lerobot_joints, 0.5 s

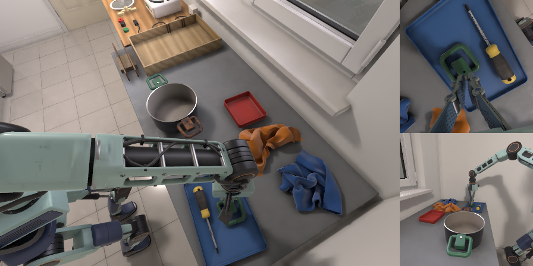R joints 47 52 26 76 -24 58 -77, 543 -311 62, 0 0 -100, -87 50 0, 7. Torso joints 330. Base. Camera 436 -413 680, 20 49 -85, 87 -49 -7
{"j1.pos": 47.0, "j2.pos": 52.0, "j3.pos": 26.5, "j4.pos": 75.8, "j5.pos": -24.4, "j6.pos": 58.0, "j7.pos": -76.6, "grip.pos": 5, "t1.pos": 329.7, "forward.pos": 0.0, "left.pos": 0.0, "turn_left.pos": 0.0}

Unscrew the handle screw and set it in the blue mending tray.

{"j1.pos": 47.5, "j2.pos": 52.7, "j3.pos": 26.3, "j4.pos": 75.3, "j5.pos": -24.5, "j6.pos": 57.8, "j7.pos": -77.3, "grip.pos": 0, "t1.pos": 329.7, "forward.pos": 0.1, "left.pos": 0.0, "turn_left.pos": 0.0}
